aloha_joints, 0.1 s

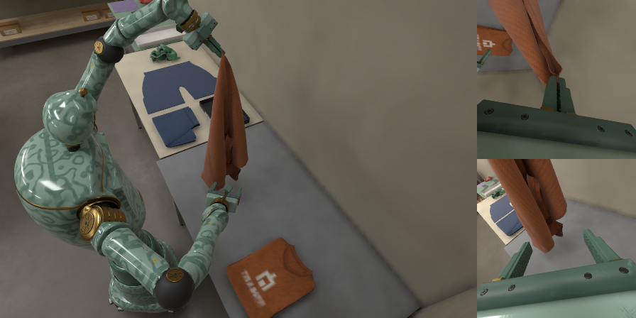R joints 129 66 -148 124 -97 0 -172, 458 -196 1239, 57 69 -44, 77 -64 -2, 88. L joints 145 7 -116 39 -73 94 104, 556 66 1650, 58 -33 -74, 81 25 53, 3. Torso joints 516. Base. Camera 177 -745 2193, 32 54 -78, 89 -46 4
[2.527, 0.114, -2.018, 0.685, -1.273, 1.634, 1.808, 0.02, 2.246, 1.158, -2.580, 2.168, -1.686, -0.008, -3.010, 0.80, 0.516, 0.000, 0.000, 0.000]

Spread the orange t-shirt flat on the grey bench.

[2.528, 0.115, -2.018, 0.688, -1.273, 1.631, 1.811, 0.01, 2.258, 1.150, -2.597, 2.168, -1.684, -0.019, -3.002, 0.80, 0.516, 0.000, 0.000, 0.000]
